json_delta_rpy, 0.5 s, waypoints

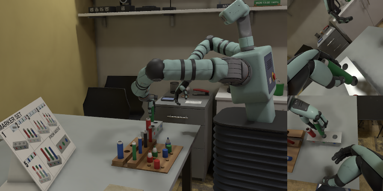R 394 1 172, -46 62 -64, 77 -8 -63, 44, tips 13 11 104, 20 68 105, 6 67 105. L 526 109 114, -2 -9 -100, -17 98 -9, 19, tips 13 -22 104, 21 -53 106, 5 -54 105. Base. Camera -231 1541 610, 48 -85 -24, -88 -48 -3

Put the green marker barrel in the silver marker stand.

{"right": {"position": {"x": 0.0, "y": 0.2, "z": 0.0}, "grip": 0.54, "thumb": {"thumb_x": 0.1, "thumb_y": 0.7, "thumb_z": 0.6}, "index": {"index_x": -0.1, "index_y": 0.2, "index_z": -0.3}, "middle": {"middle_x": -0.2, "middle_y": -0.7, "middle_z": 0.5}}, "left": {"position": {"x": -0.9, "y": 0.3, "z": -10.8}, "rotation": {"roll": -2.9, "pitch": 0.5, "yaw": 0.0}, "grip": 0.05, "thumb": {"thumb_x": 1.4, "thumb_y": -8.7, "thumb_z": -1.7}, "index": {"index_x": -1.3, "index_y": 6.0, "index_z": -1.7}, "middle": {"middle_x": -0.1, "middle_y": 3.7, "middle_z": -0.6}}}
